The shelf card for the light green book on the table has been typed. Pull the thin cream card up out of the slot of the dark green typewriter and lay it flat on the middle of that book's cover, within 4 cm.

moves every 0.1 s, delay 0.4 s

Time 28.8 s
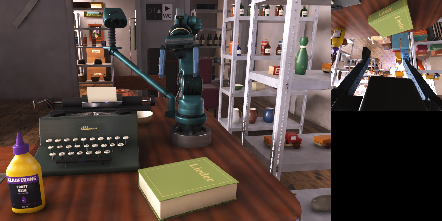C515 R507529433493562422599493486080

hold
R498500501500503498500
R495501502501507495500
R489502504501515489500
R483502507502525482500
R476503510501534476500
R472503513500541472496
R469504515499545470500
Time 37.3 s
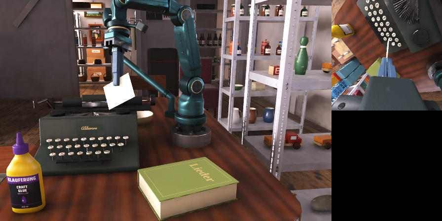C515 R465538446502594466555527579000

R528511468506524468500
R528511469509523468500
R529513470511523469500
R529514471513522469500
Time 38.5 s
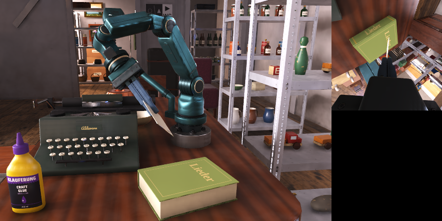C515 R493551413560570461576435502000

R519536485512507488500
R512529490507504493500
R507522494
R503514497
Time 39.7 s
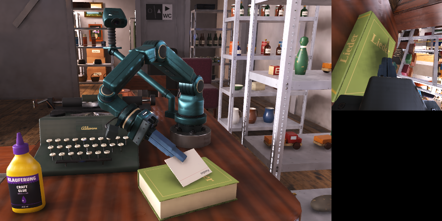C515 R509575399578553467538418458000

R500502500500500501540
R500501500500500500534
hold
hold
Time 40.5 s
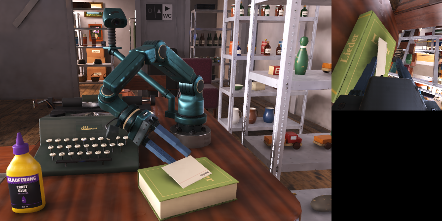C515 R509575399578554467539418458044

R486498515
R486495516
R485486517
R485476517500500500518
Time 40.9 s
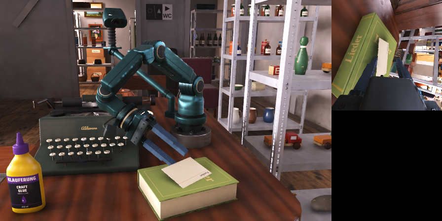C515 R507575401578554467539418458044

R486466515
R489460513500500500522
R492463509
R495471506
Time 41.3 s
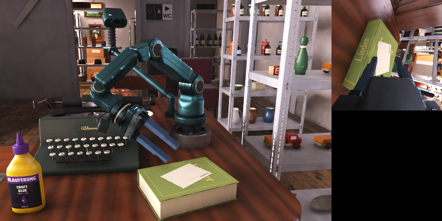C515 R502572407578554467539418458045

R498483503
hold
R500497500500500500500
hold
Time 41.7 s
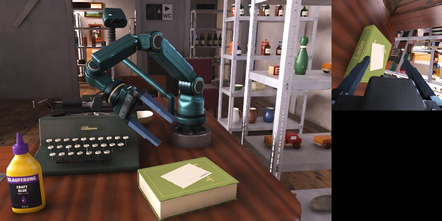C515 R499560411577554467539418458080

hold
hold
hold
hold
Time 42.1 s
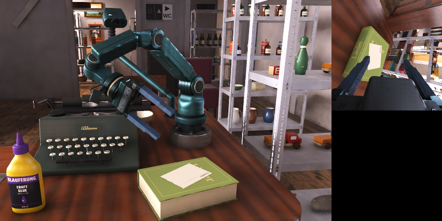C515 R498557411577554467539418458080

hold
hold
hold
hold
hold
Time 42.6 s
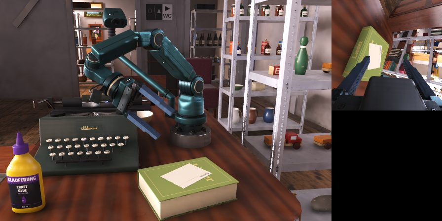C515 R498557411577554467539418458080

hold
hold
hold
hold
hold
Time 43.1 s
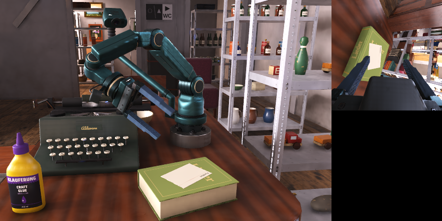C515 R498557411577554467539418458080

hold
hold
hold
hold
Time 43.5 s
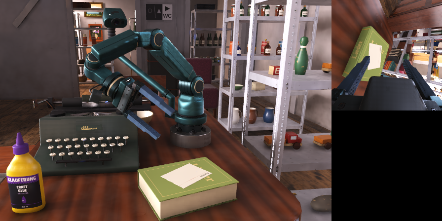C515 R498557411577554467539418458080

done
